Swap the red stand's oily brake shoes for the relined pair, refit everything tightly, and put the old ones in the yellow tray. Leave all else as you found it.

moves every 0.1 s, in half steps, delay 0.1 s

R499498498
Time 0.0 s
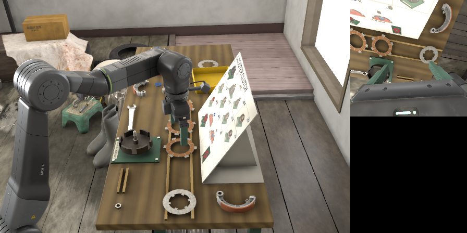C534 R488678493500600500526500404110e409603446

B499504500
B497513500
B494527500
B491540500
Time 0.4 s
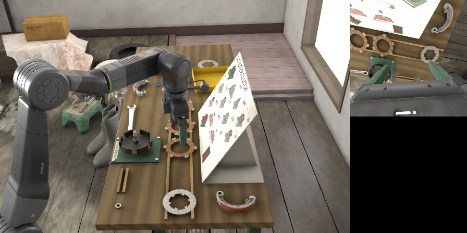C534 R485678497500600500526500404110e407603451

B488550500
B486556500
B485560500
B486561500
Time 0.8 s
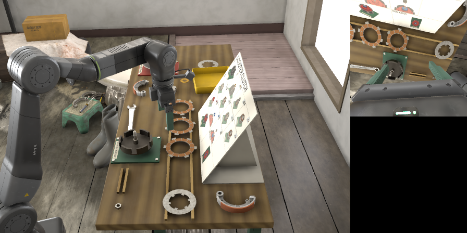C534 R473678519500600500526500404110e395603472

B487559499
B488553499
B489544500
B492533500
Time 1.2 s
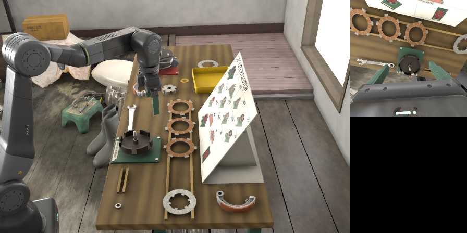C534 R462678540500600500526500404110e384603492

R499498494 B495521500
hold
B501504500
B503509500
